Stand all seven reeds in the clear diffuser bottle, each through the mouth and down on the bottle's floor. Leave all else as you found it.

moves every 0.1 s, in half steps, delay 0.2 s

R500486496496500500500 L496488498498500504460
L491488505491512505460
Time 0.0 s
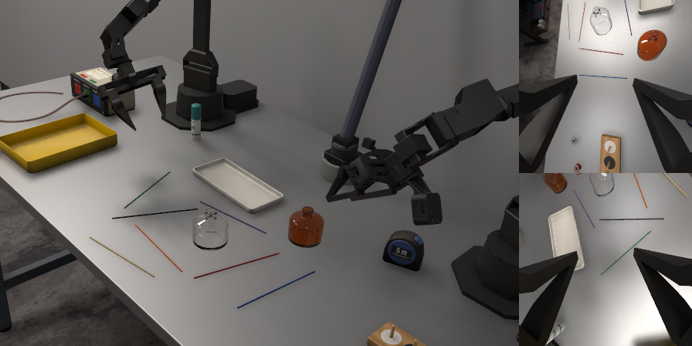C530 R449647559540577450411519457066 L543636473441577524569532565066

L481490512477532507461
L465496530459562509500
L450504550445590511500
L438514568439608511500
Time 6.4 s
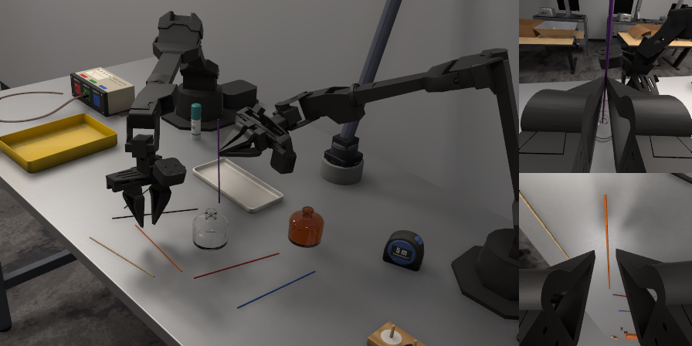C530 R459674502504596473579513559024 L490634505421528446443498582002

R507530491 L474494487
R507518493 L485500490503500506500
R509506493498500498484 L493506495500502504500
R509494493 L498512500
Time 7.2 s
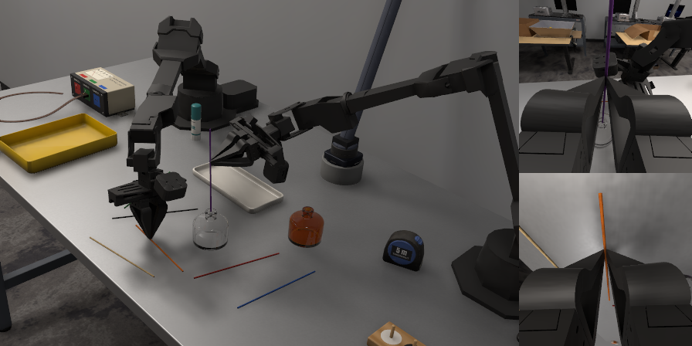C530 R460681501505596473580512559002 L487639504420527447444498583002

L497540494502500500500
L497536492504500500500
L495532491504500500500
L495522491
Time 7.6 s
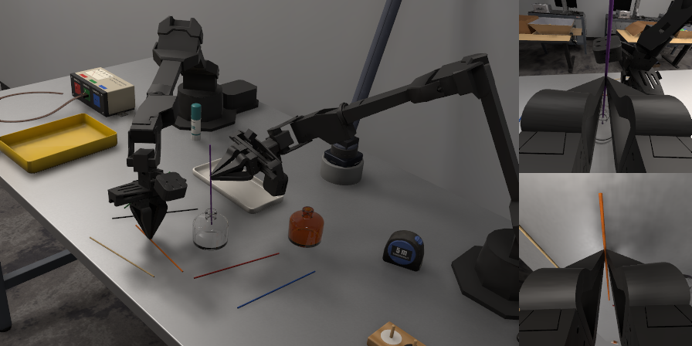C530 R460681501505596473580513559002 L487647504420528447444498583002

L495514495
L498504496
hold
hold
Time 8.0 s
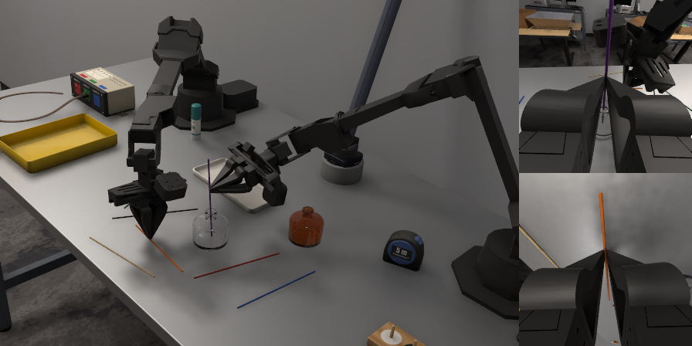C530 R460681501505596473580513559002 L487654504420530448444497583002

L498492496500498502510
L498492496500498502508
hold
hold
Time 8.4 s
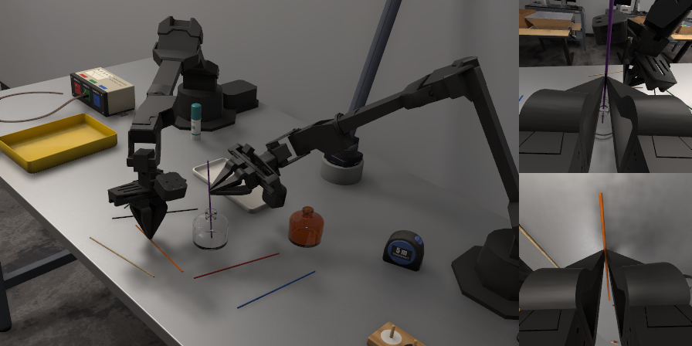C530 R460681501505596473580513559002 L487655504420530447444498583008

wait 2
R503490494 L505468505503500506500
R502484496496500498500 L512454513503500510500
R494456501494502499500 L519444522503504510500
R479426509490504501500 L522430536505508511540
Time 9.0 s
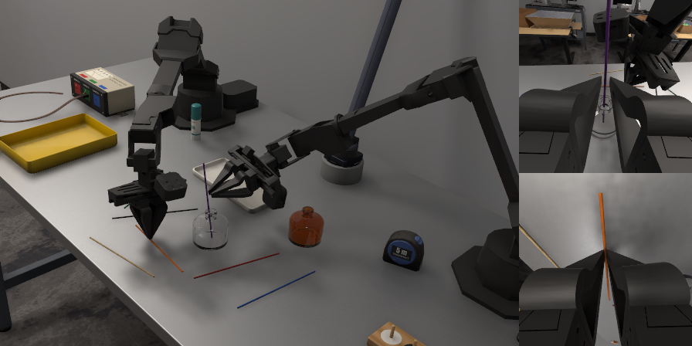C530 R460681501505596473580513559002 L487655503421531447444498583010

R450404534492502513500 L526404545507520511540
R418384556491498529500 L532382545509530509540
R410376575491478558500 L564382516508536501540
R424378586494456581500 L598398480505536493535
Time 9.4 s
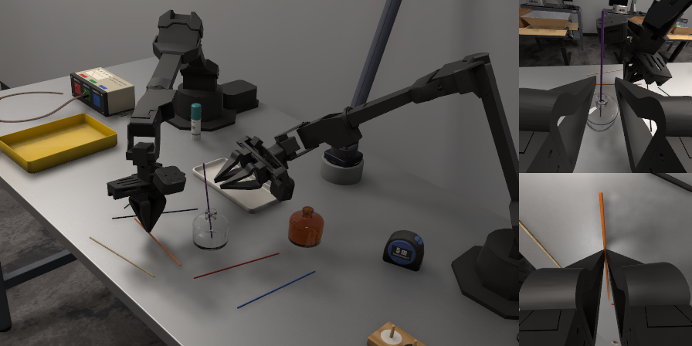C530 R457677505502596473580514559002 L490650508418530452448496585027

R465378575493434595500 L621422451503532490500
R511380557494418599500 L621440433501526492500
R554382532494406597500 L595454436502518496500
R576384515491400596500 L564462450502512500500
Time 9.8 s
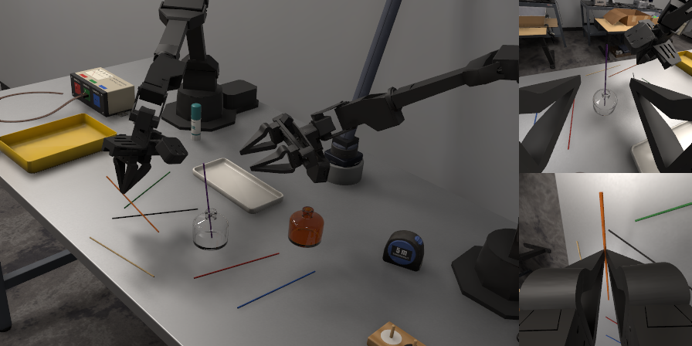C530 R444664518469590471553542574002 L505637506412536469466496594063

R591382501489398594500 L537470469
R604380494487398592500
R621380483485398590500
R634382478482398589500
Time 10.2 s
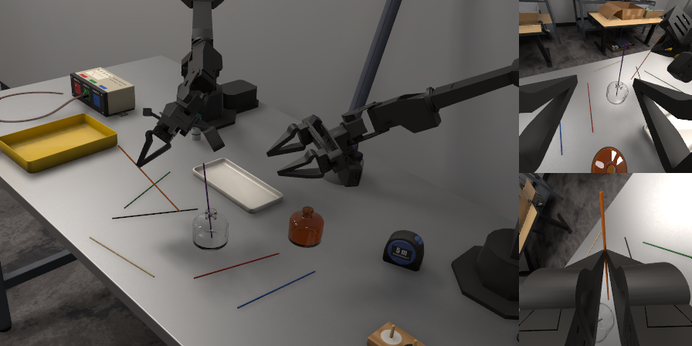C530 R456651522449568447483552584002 L515634499411539475472496596066

R641386469482402587500
R641392463480408583500
R624410457480424571500
R599428454483442556500
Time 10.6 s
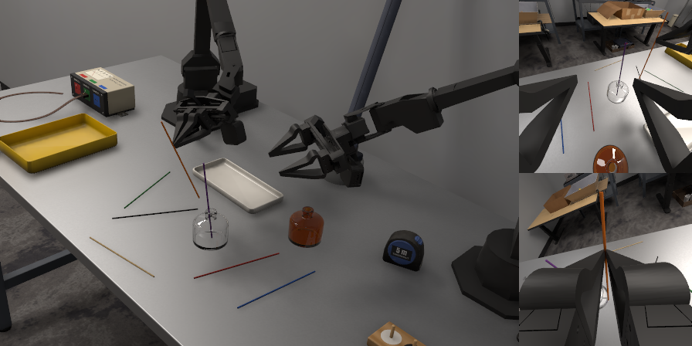C530 R476637517460542418422531554002 L516634499411539476472496596066

R563452456486464536500
R533470460
R515478472
hold
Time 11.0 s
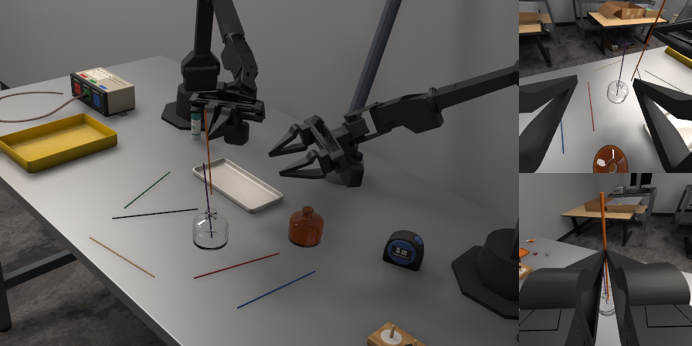C530 R490630511477527407404508526002 L516634499411539476472496596066

hold
hold
R497476492494502499500
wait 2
R500480482494500501500
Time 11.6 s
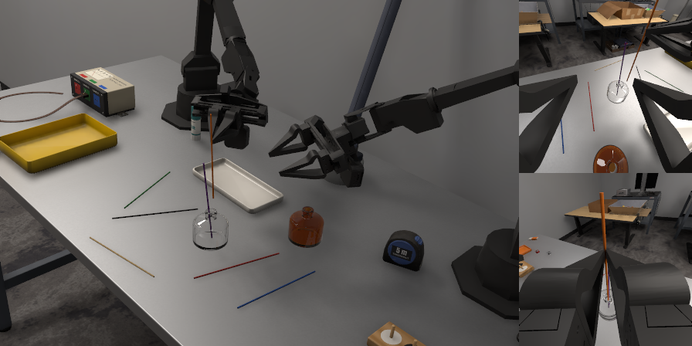C530 R492631509479526406403506524002 L516634499411539476472496596066

R501484474494498503500
R498490470
R495494474
R492502485496502498500
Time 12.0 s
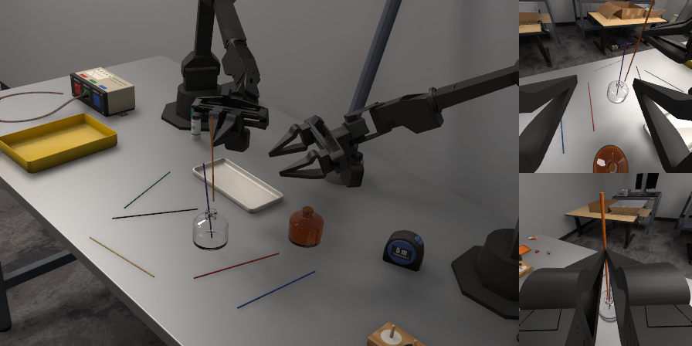C530 R492632507479526406403505523002 L516634499411539476472496596066

R491508495498502498500
R496512500
R496520502
R498532504
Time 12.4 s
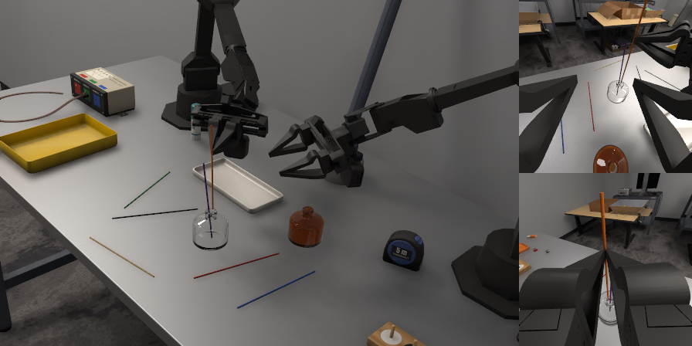C530 R492635506479526406403505523002 L516634499411539476472496596066

R498538504498500502500
R494542501500500500500
R492542497502500500500
R489538495502500498500
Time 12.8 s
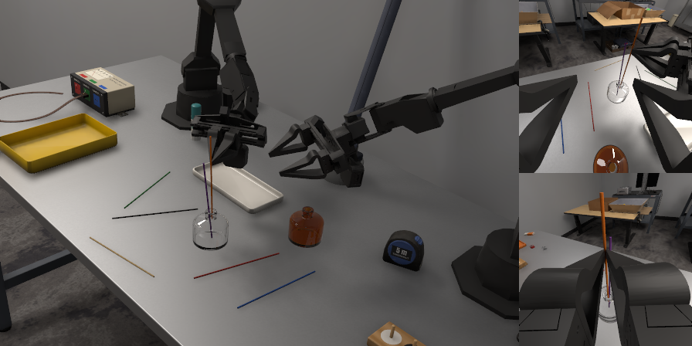C530 R492642506479527406403505524002 L516634499411539476472496596066

R485530494502502498500
R487522495
R491514495
R496504497
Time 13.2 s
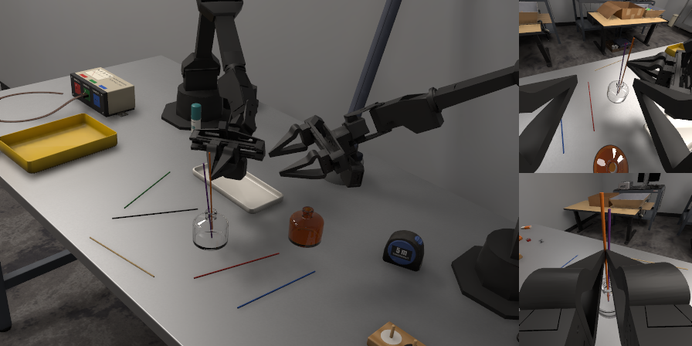C530 R491650506479530407403506523002 L516634499411539476472496596066

hold
hold
hold
R496488498496502500510
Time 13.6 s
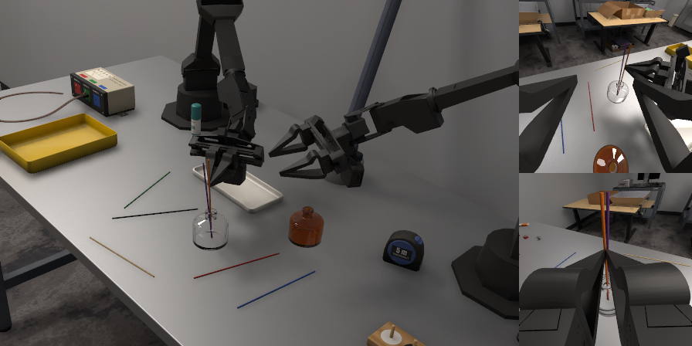C530 R491652506479530407403506524002 L516634499411539476472496596066

R496488498496502500508
hold
hold
R498486498
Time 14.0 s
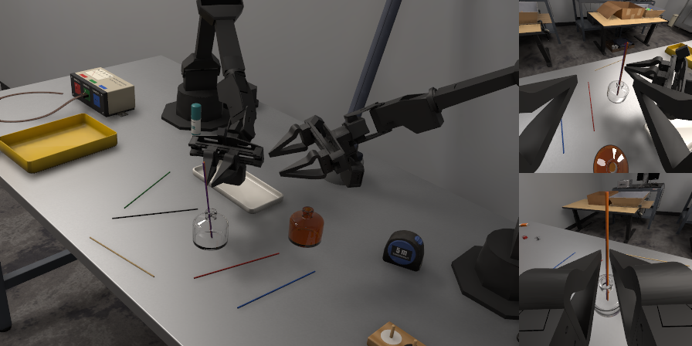C530 R491653506479530407403505524009 L516634499411539476472496596066

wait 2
R501472506494500499500 L494482499519488508460
R504458518494500497500 L488486499541474509460
R506452530 L483494496570456512460
R501440542494500497531 L481502492588442514468
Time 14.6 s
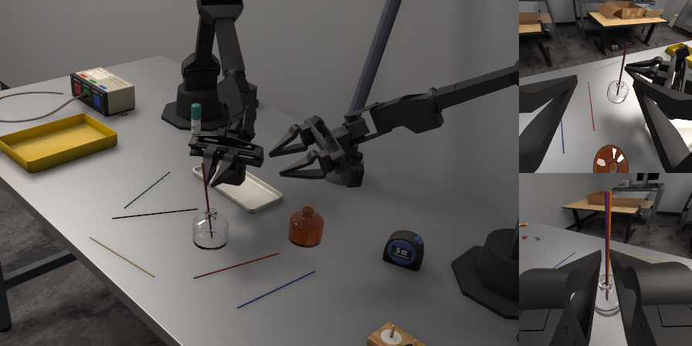C530 R491653506478530407403505524009 L516635498411539475471495596066

R475436559494502499500 L481510490596430515500
R440430574494506501540 L480514486600424514500
R398418577492514501540 L480516484598420514500
R364410573490522499533 L480516480598416514500
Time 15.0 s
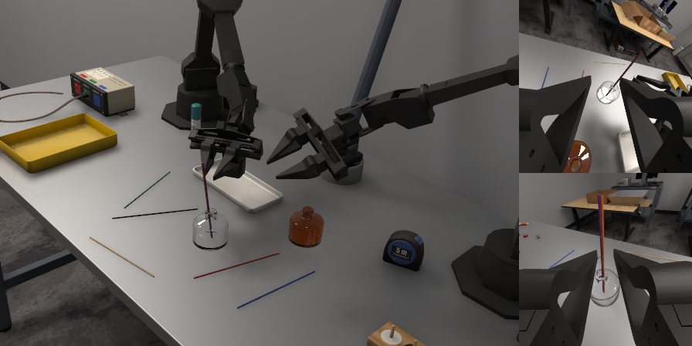C530 R490651512478531408403506525024 L514637497418547469447455572030

R353410564488526497500 L480516480594414515500
R366418560486526498500 L480518480592412515500
R397432549488520497500 L478518483590408515500
R430444537488514499500 L478520483588406516500
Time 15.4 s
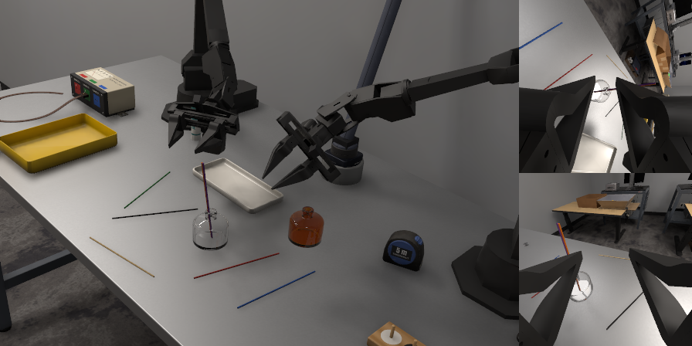C530 R473642524470530409406506533060 L512643495430562464431428510025

R460456523 L476522483586404514500
L476524483584402512500
L476528483582400510500
L476532483577398507500
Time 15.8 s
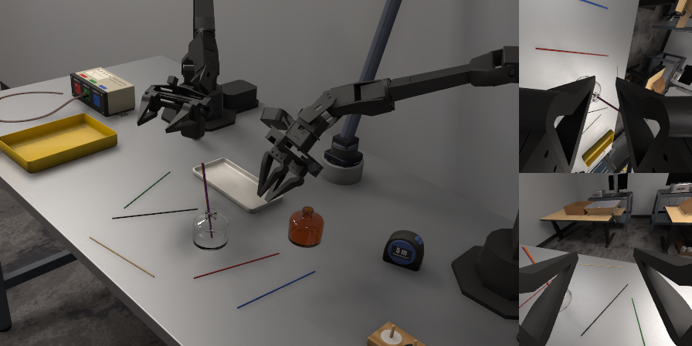C530 R460636530462527411409507541066 L510649492445576465449436443025

L476540485575398503500
L476546487572398499500
L476558487566400496500
L476566487557406491500
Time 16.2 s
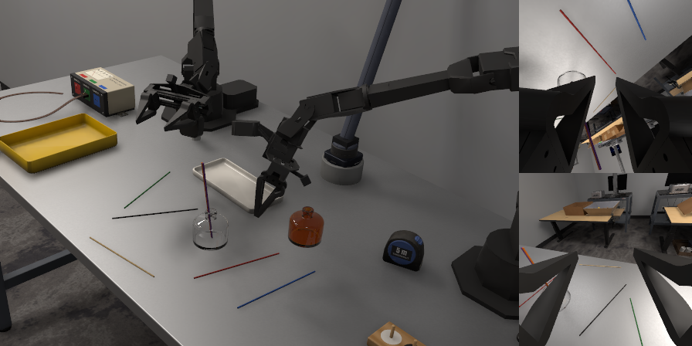C530 R459636531462527411409507541066 L508657490461589474495470405025

L478560488539434491500
L481542492523464493500
L483518496510486499500
hold
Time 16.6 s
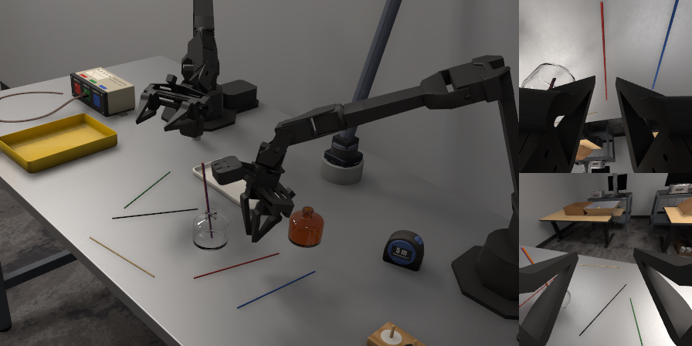C530 R459636531462527411409507541066 L506669488477597488544499410025

hold
hold
L492506501500498504496
L497526504500500502492
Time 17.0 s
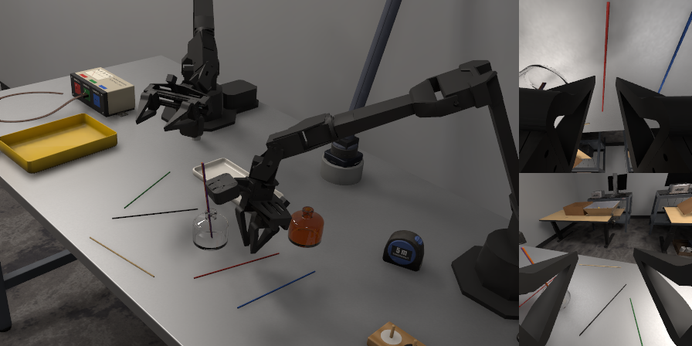C530 R459636531462527412409507541066 L506674488481598491549501413025

L496538502
L498536500
L494524499500498502500
L494512499500498502484
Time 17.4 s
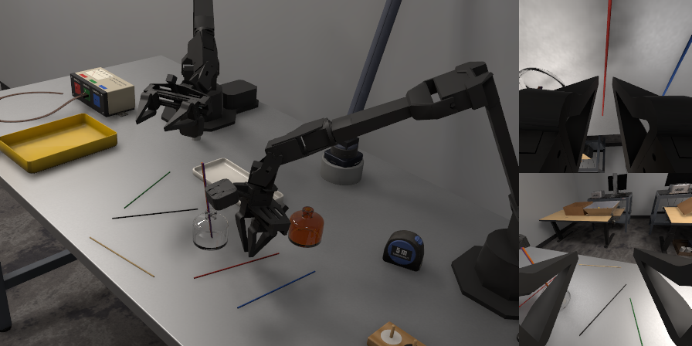C530 R459636531462527412409507541066 L506678488481598491549501413017

hold
hold
L494496501
hold
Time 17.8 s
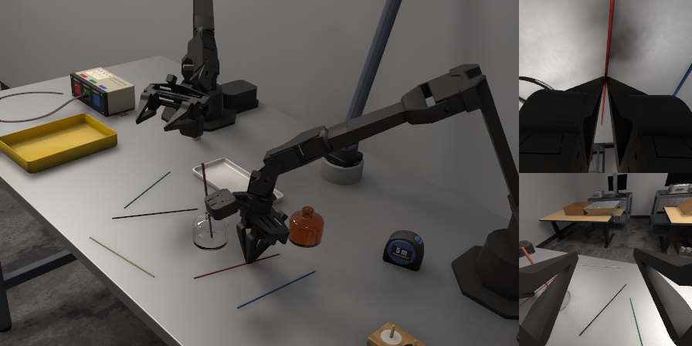C530 R459636531462527412409507541066 L506682488482598490549501413003

hold
R498478496487512479460 L494494501
R501482492479522458460 L494492499
R507488487469538429460
R514496484463548410500 L492490499
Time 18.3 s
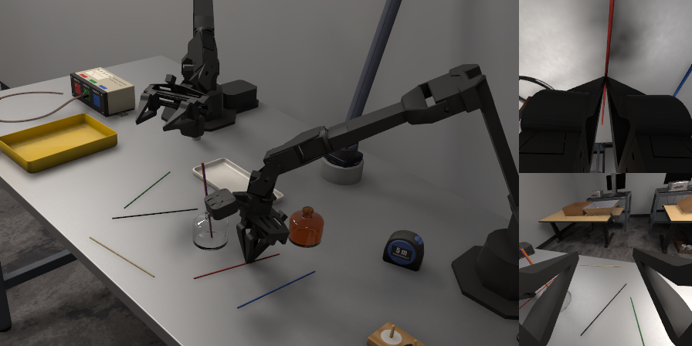C530 R459636531461528412411512544059 L506682488482598490549501413002

R516504486460556400500
R514508486457562396500
R510510487455568397500
R510512487455572397500 L492486499500500504500
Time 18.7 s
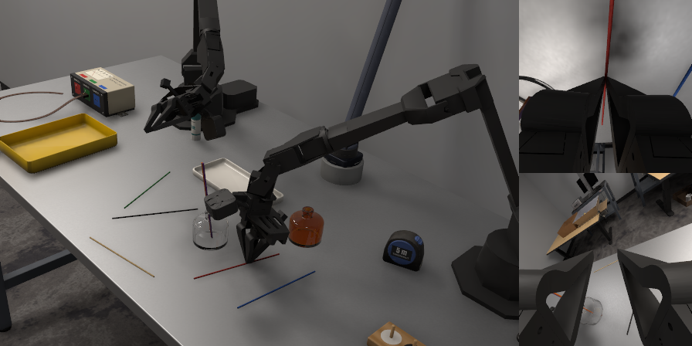C530 R460638530452533419443559558024 L506682488482598490549501413002

R510514487456574399500 L490462499501500510500
R510514487456576401500 L488428499502500516500
R508516487456580405500 L488382499501500526500
R508518487457584407500 L490338497502502534500
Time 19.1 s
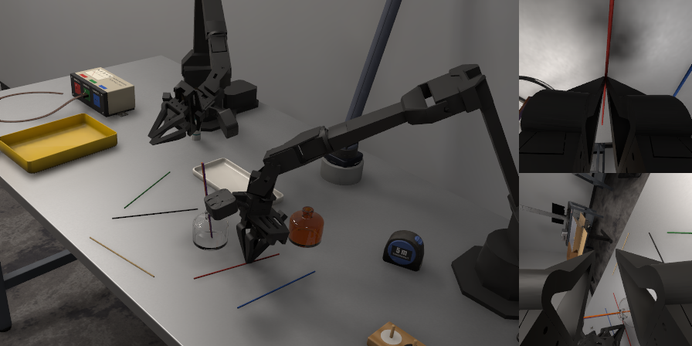C530 R460643529444546431510586550024 L506682488482598490549501413002

R508520487459586408500 L496314500497512539500
R508522487459590410500 L503304506487526540500
R505522487461594412500 L503306512464550539500
R501524488463598414500 L501316522442574533500
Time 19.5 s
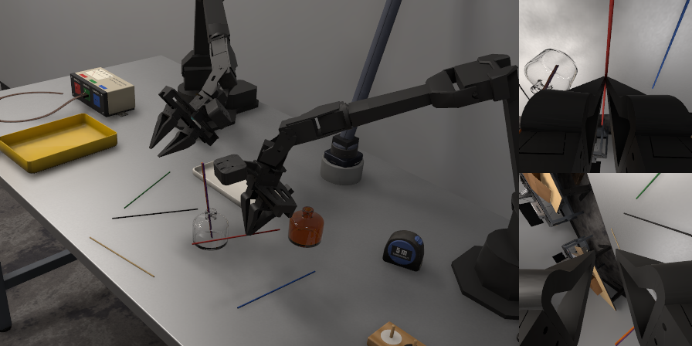C530 R462648528443562446568572512024 L505662487468594491546507412002

R500526486468600417500 L499340528422588523500
R502530486472602419500 L497364529413592514500
R504534485476604420500 L495382527408588509500
R506540485481606424500 L493396525406586503500
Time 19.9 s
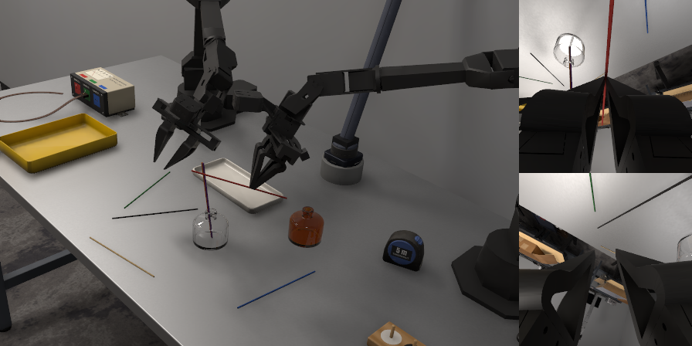C530 R463655527452579462585532458024 L505639490450584480508481402002

R506550485487606429500 L491420525401582496500
R504558483494600434500 L491444525398580488500
R502554486500572454500 L489456527395576482500
R500540486501542474500 L485464528393572479500
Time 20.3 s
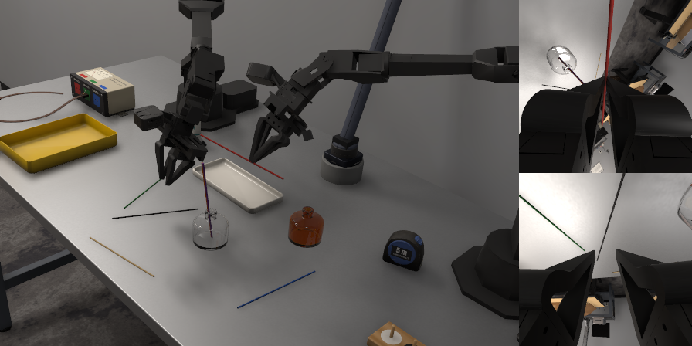C530 R464665526470593479551497414024 L504628493439571465463436433002

R500518486501518490500 L481472530392568477500
R502500486498506496500 L478478533390564475500
L476486533388560473500
L474494535388556471500
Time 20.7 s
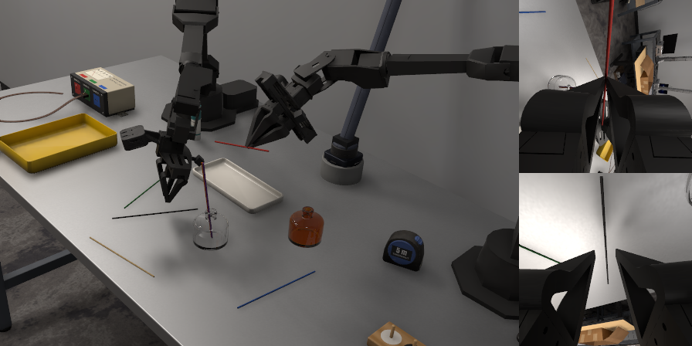C530 R464674526480597488528494404024 L502624497431556454438421498002

R499482488 L470504538386552469500
L466512538387548467500
L460518535398540472500
L453522530415530478500
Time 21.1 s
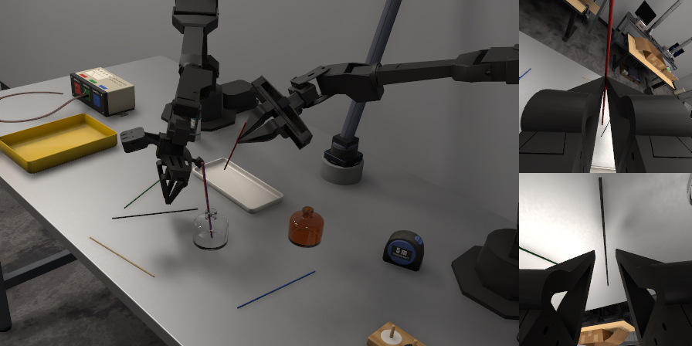C530 R464674525481597488528494404024 L498626502424537447435453561002

L458518517444518487500
L464506506471508495500
L476490501
L483480496497500504500
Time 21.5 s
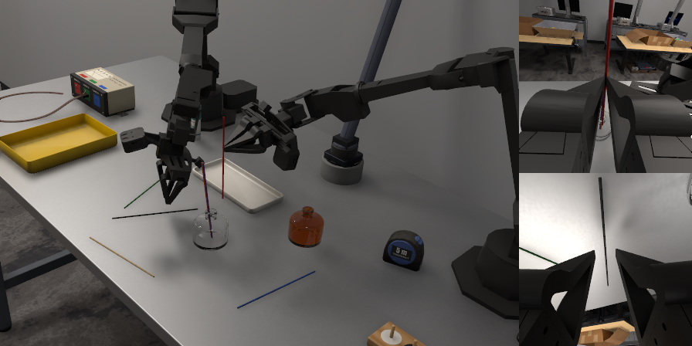C530 R464674525481597488528494404024 L492633506420525446443495582002

hold
hold
hold
hold
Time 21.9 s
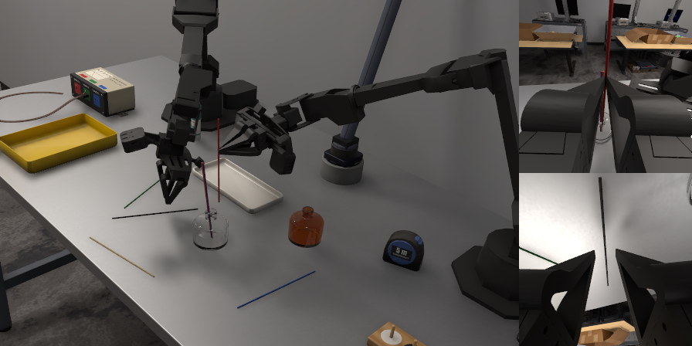C530 R464674525481597488528494404024 L490634507420525446444498583002

hold
R495502493496502500496 L483478490
R494520497496502500492 L476480483
R494532497 L473484479
R492534499 L476488481
R492522497 L484496488
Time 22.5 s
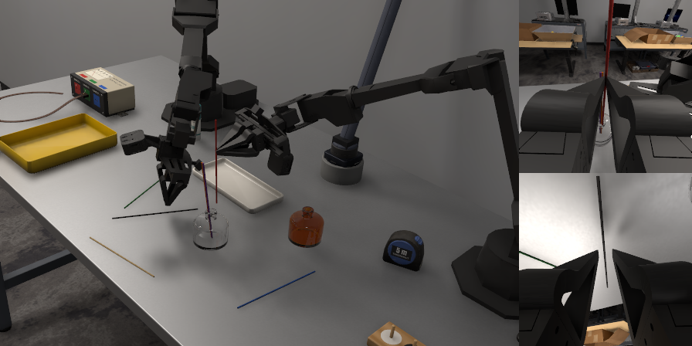C530 R464677525481597488528494404016 L488634506419525446444498583002

R491512495498502500484 L491504495500500504500
R491498495 L496512500
L498520502
R493490495 L500530504
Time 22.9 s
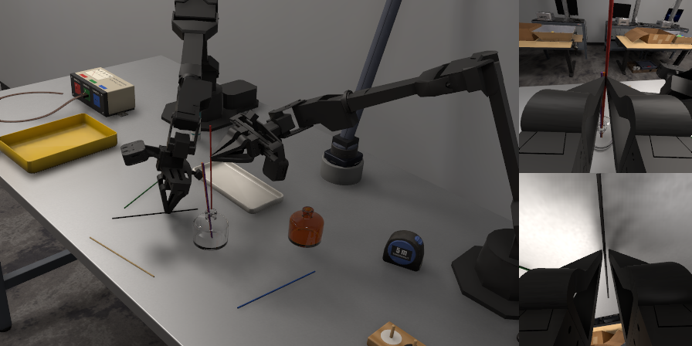C530 R464682525481597488528494404004 L487637504419524446444498583002

L500534502
L502540498500500502500
L501540494502500502500
L499536492504500502500
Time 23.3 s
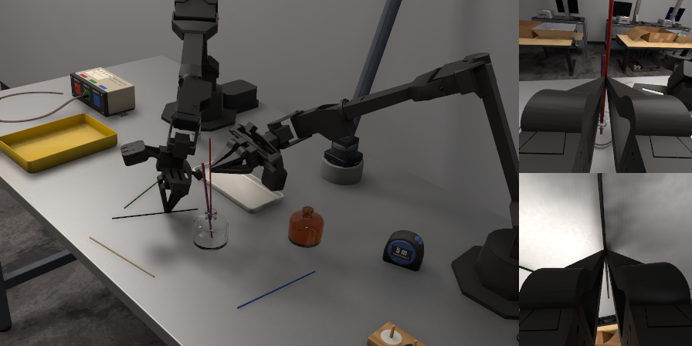C530 R464682525481597488528494404002 L487643504420525446443498582002

L497530490504500502500
L497520490
L497512492
hold
